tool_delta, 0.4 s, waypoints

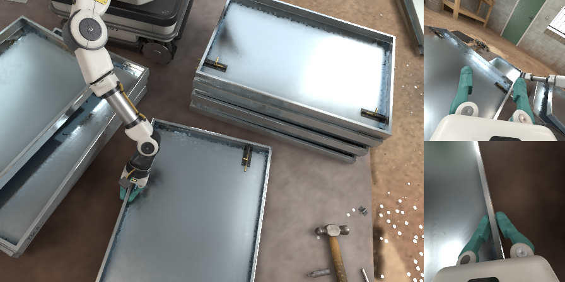R -163 911 236, -34 72 -60, -94 -26 23, 5. L 169 596 814, 21 7 -97, -96 -20 -22, 72. Camera 941, 9 90 43, 99 -10 0

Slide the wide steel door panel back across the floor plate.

R530476517505503494495 L500500500500500500500
